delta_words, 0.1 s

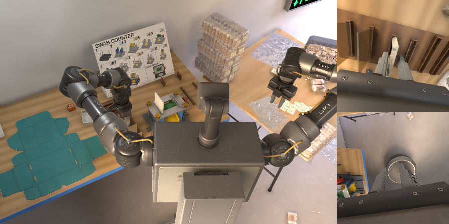R 544 1245 1110, 0 100 0, 73 0 -68, 29. L -145 1486 1173, -1 100 0, -50 0 87, 24. Base. Camera 1557, 4 77 64, 100 -5 0

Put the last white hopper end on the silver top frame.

R right 0 L right 0 close 24 B500500500
